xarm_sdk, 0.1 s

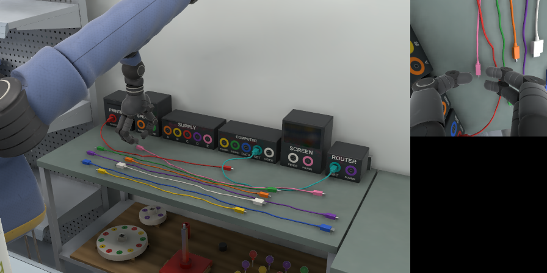R 701 91 39, 0 1 -100, -100 9 0, 23, tips 0 -23 159, 15 22 160, -15 22 160. Base. Camera -395 -1182 824, 68 60 -42, 65 -76 -2
arm.set_servo_cartesian([701.0, 90.5, 38.9, -179.9, 0.4, -95.2])
arm.set_gripper_position(128)
arm.move_thumb(0.0, -23.4, 158.8)
arm.move_index(15.2, 22.0, 159.7)
arm.move_middle(-15.2, 22.0, 159.8)
base.move(0.0, 0.0, 0.0)

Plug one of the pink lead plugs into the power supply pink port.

arm.set_servo_cartesian([703.5, 82.9, 26.7, -179.4, 0.4, -89.2])
arm.move_thumb(0.0, -23.1, 158.2)
arm.move_index(15.2, 21.7, 159.5)
arm.move_middle(-15.2, 21.9, 159.9)
base.move(0.2, 0.0, 0.0)
